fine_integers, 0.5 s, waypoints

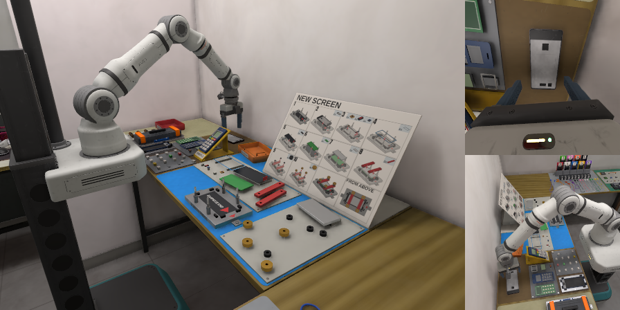R 673 143 887, 0 0 -100, 98 19 0, 88. Base. Camera -90 -1068 1305, 49 79 -37, 84 -54 -3
67334,14310,88744,20027,24193,-40,8817,0,0,0

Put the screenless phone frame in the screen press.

67649,16959,86937,21535,22909,75,8817,10,0,2
